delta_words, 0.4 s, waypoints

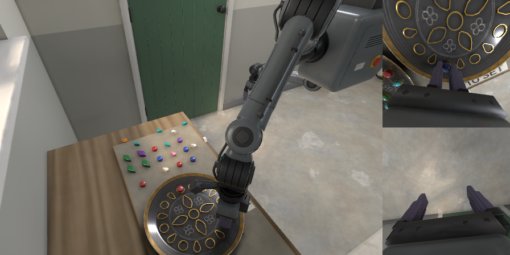R 420 833 1354, 0 100 0, -88 0 -47, 94. L 94 586 314, 0 100 1, 31 0 95, 20. Base. Camera 1410, 0 64 77, 100 1 0

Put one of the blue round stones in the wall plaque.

R right 0 L down 12 tipaway 0 close 10 B500500500
